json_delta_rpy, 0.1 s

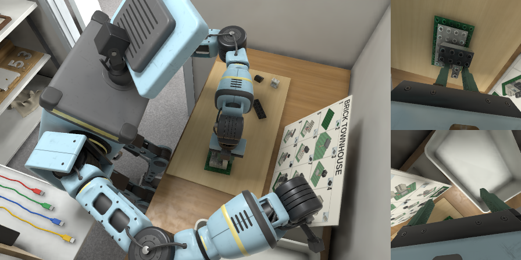R 620 -268 213, -1 -1 -100, -52 -85 1, 110. L 453 -34 73, -2 1 -100, 100 -2 -2, 30. Base. Camera 490 -487 986, -16 51 -85, 97 23 -4

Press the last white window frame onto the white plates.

{"left": {"position": {"x": 0.4, "y": 1.0, "z": 12.5}, "rotation": {"roll": 0.0, "pitch": 0.0, "yaw": 0.3}}}
